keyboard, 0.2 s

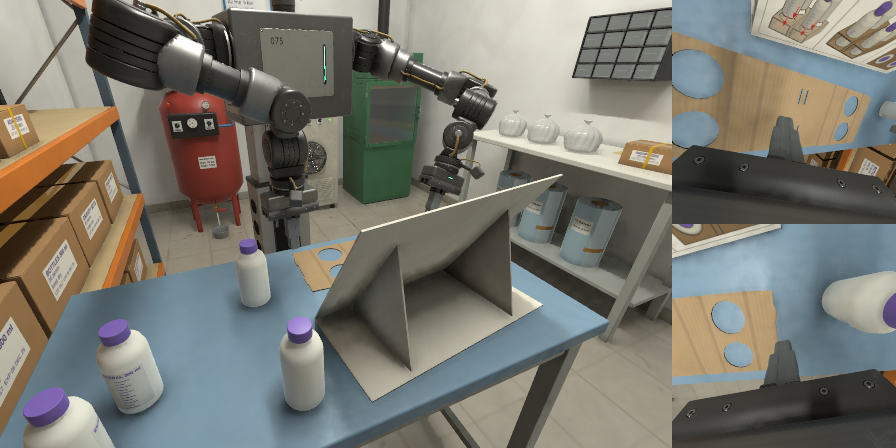R -96 356 616, 2 100 -3, -86 0 -51, 0. L 239 360 758, -32 89 -32, -84 -42 -35, 0. Base. Camera 1294, 0 45 89, 100 1 0

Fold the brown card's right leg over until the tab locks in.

R> a1 f24 w1 L> f16
